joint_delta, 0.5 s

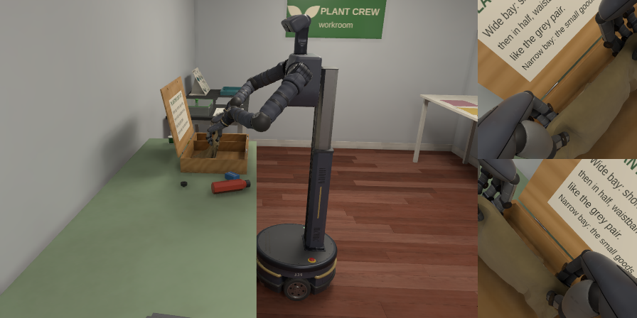R joints 60 37 -93 108 21 -60 73, 515 -77 955, 7 2 -100, 96 28 7, 2, tips 19 42 122, 20 60 126, 4 57 125, -13 53 122, -27 54 109. L joints 43 39 -71 110 18 -65 59, 512 104 954, 7 -2 -100, -97 24 -7, 3, tips 20 -41 123, 20 -61 126, 3 -58 126, -13 -53 122, -27 -53 109. Torso joints 852. Base. Camera 275 2169 1588, 4 -94 -33, -100 -5 2

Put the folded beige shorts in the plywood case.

R474504495510459498519498t500521490i500482493m500492496r500499500l500500500 L475504495509468506516497t499476489i500518493m501509496r501501499l500500500
